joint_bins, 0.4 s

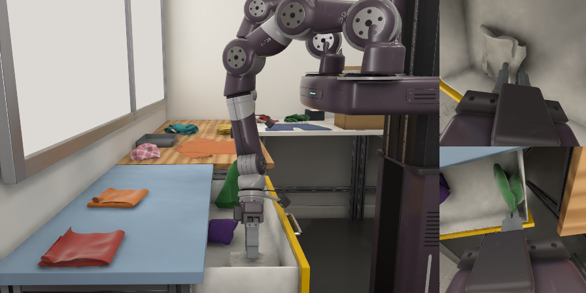R joints 16 16 79 82 18 1 -34, 305 -256 843, 2 0 -100, 0 -100 0, 2. L joints -29 80 29 83 90 -24 -58, 307 155 704, 3 44 -90, 2 -90 -44, 20. Torso joints 809. Base. Camera 376 994 1136, 1 -98 -19, -100 -1 -1

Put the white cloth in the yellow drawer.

128 128 128 128 128 128 128 9 129 103 137 144 117 134 137 55 128 128 128 128
